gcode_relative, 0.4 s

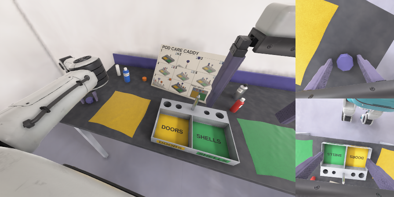R 349 -130 358, 0 0 -100, 0 100 0, 128. L 486 535 24, 1 0 -100, -56 83 0, 73. Base. Head 18 46. Camera 147 25 537, 66 21 -72, 31 -95 0

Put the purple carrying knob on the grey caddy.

T2 G91 G1 X0.0 Y0.0 Z0.0 A0.0 B0.0 C0.0 S36.3
